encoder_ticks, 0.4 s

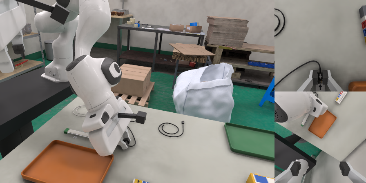R joints 80 -40 -61 129 -32 72 -184, 522 -281 314, 3 8 -100, 64 -77 -4, 80. L joints 23 54 21 82 -69 38 -90, 677 -103 18, 53 5 -85, 8 -100 -1, 9. Camera 842 -511 420, -29 85 -45, 93 35 6
2962,1598,1359,3518,1680,2865,-45,80,2308,2662,2285,2986,1264,2485,1025,9

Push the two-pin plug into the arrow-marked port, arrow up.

2962,1597,1360,3518,1679,2865,-45,80,2309,2658,2285,2994,1263,2484,1029,0
